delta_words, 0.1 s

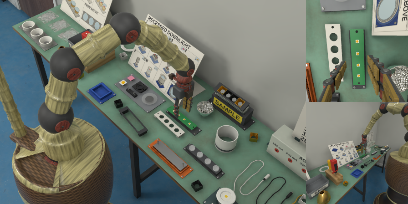R 124 1416 1224, -1 100 0, 75 1 66, 53. Base. Camera 2287, -1 74 67, 100 1 0

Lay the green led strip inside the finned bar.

R right 1 down 2 tipaway 0 B500500500
